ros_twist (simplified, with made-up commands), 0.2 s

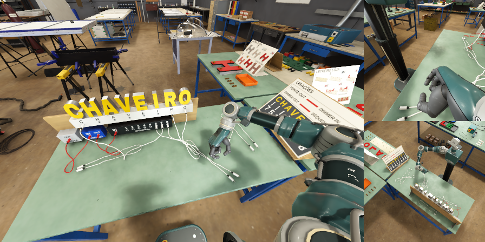R 363 -257 142, -52 -18 -84, -13 98 -12, 11, tips 17 29 107, 17 66 108, 7 44 74, -10 40 66, -22 39 60. Base. Head -11 46. Camera 132 -21 669, 68 -14 -72, -20 -98 0

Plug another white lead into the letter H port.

twist: {linear: {x: -0.041, y: -0.032, z: -0.167}, angular: {x: -0.08, y: 0.07, z: 0.68}}
gripper: {position: 0.011}
thumb: {thumb_x: 0.000, thumb_y: 0.000, thumb_z: 0.000}
index: {index_x: 0.000, index_y: 0.000, index_z: 0.000}
middle: {middle_x: 0.000, middle_y: 0.000, middle_z: 0.000}
ring: {ring_x: 0.000, ring_y: 0.000, ring_z: 0.000}
little: {little_x: 0.000, little_y: 0.000, little_z: 0.000}
cmd_vel: {linear: {x: 0.000, y: 0.000}, angular: {z: 0.00}}
head: {pan: 0.00, tilt: 0.00}
